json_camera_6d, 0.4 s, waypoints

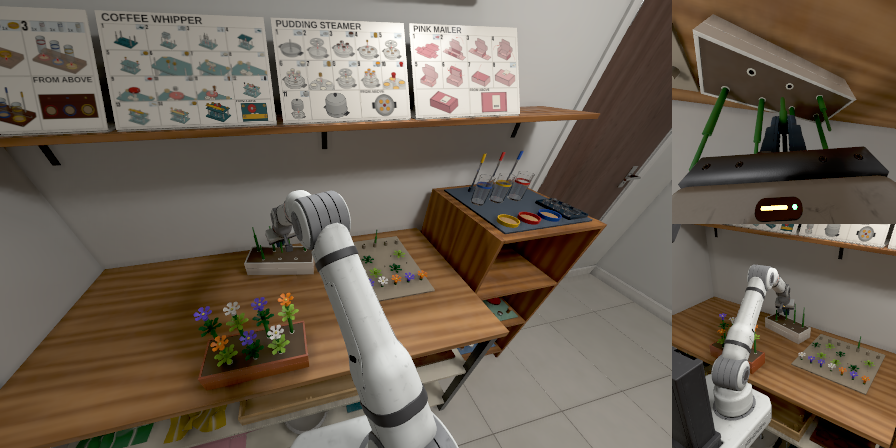R -237 83 955, -25 48 84, -85 30 -42, 10. Base. Camera 765, 0 -83 -56
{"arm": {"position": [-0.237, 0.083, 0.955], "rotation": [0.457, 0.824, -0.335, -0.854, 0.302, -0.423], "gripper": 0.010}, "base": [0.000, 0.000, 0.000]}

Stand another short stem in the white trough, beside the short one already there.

{"arm": {"position": [-0.252, 0.104, 0.971], "rotation": [0.456, 0.826, -0.331, -0.853, 0.301, -0.426], "gripper": 0.000}, "base": [0.000, 0.000, 0.000]}
